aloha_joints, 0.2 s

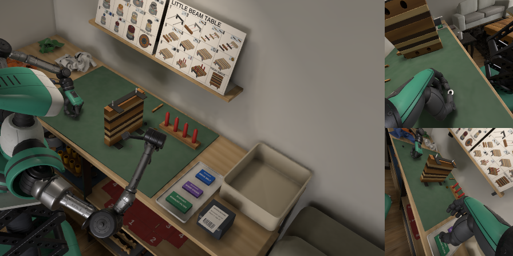R joints 79 55 -29 102 99 -100 -18, 505 -234 1111, -1 -1 -100, 46 89 -1, 52, tips 15 13 124, 21 80 126, 4 80 126, -13 81 121, -27 83 109. L joints 40 109 -61 110 147 -57 -75, 333 382 838, -29 -19 -94, -55 84 0, 3, tips 18 -33 106, 19 -58 108, 6 -44 66, -10 -41 59, -21 -40 53. Torso joints 210. Base. Camera 45 -1182 2232, 41 62 -67, 89 -44 14
[0.694, 1.903, -1.060, 1.927, 2.567, -0.997, -1.302, 0.03, 0.018, -0.033, 0.106, 0.019, -0.058, 0.108, 0.006, -0.044, 0.066, -0.010, -0.041, 0.059, -0.021, -0.040, 0.053, 1.380, 0.968, -0.510, 1.774, 1.734, -1.740, -0.319, 0.54, 0.015, 0.013, 0.124, 0.021, 0.080, 0.126, 0.004, 0.080, 0.126, -0.013, 0.081, 0.121, -0.027, 0.083, 0.109, 0.210, 0.000, 0.000, 0.000]

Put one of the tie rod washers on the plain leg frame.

[0.714, 1.931, -1.051, 1.943, 2.578, -1.020, -1.287, 0.00, 0.017, -0.035, 0.105, 0.019, -0.055, 0.106, 0.006, -0.044, 0.067, -0.011, -0.042, 0.059, -0.021, -0.041, 0.054, 1.379, 0.967, -0.511, 1.774, 1.733, -1.740, -0.319, 0.55, 0.015, 0.012, 0.124, 0.021, 0.081, 0.126, 0.004, 0.080, 0.126, -0.013, 0.081, 0.121, -0.027, 0.083, 0.109, 0.210, 0.000, 0.000, 0.000]
